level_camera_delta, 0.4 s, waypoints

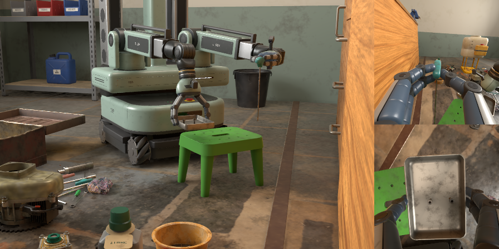R 16 325 1590, 10 96 -26, -93 0 -36, 105, tips 0 -62 146, 12 59 147, -12 59 147. L 270 118 1644, -38 0 -93, -93 0 38, 5, tips 0 13 145, 12 -10 145, -12 -8 146. Camera 585, 0 21 98, 100 0 0

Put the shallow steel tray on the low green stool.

R549534537500487500485t500518502i500484501m500484501 L500500500500500500495t500483492i500517491m500515492
